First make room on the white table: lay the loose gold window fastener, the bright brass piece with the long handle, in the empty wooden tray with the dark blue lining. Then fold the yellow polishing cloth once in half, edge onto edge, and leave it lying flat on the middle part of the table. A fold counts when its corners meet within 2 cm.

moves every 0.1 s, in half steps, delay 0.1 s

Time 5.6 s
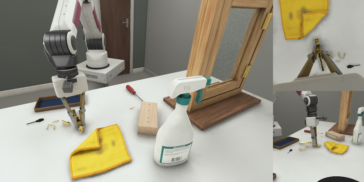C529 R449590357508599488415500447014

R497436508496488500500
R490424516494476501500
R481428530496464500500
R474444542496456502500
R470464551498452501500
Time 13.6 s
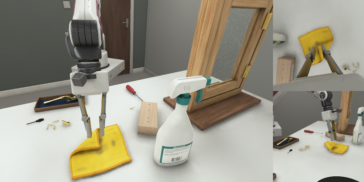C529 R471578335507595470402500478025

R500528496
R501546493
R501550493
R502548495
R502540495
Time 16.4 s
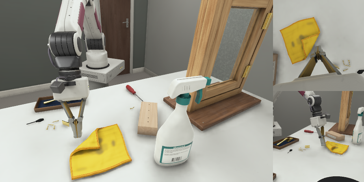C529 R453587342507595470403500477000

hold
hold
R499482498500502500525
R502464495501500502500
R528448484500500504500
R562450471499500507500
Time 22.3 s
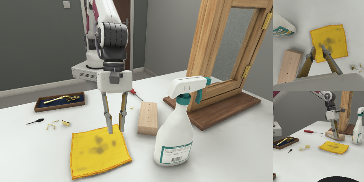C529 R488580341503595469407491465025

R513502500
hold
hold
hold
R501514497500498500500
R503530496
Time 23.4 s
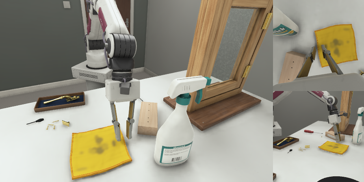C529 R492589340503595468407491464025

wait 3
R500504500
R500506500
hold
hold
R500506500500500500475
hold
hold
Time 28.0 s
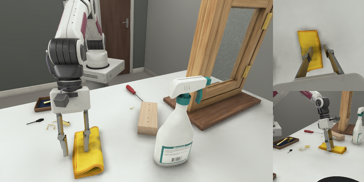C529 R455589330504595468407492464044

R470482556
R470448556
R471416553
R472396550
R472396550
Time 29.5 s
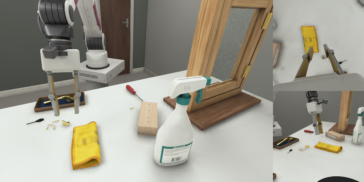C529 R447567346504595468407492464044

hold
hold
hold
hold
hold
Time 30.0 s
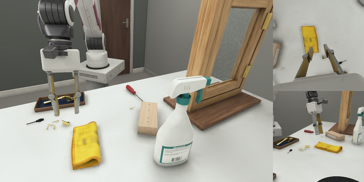C529 R447567346504595468407492464044

done
